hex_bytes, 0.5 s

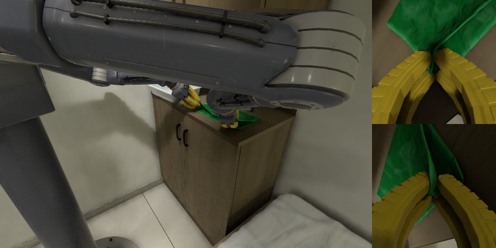R 197 363 695, 35 69 63, -22 71 -67, 0. L 52 360 887, 64 72 27, -8 41 -91, 0. Camera 1260, -1 47 88, 100 2 0

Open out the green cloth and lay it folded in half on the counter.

7FC7EC7DA800800800D6380D7F77DF800800800D23
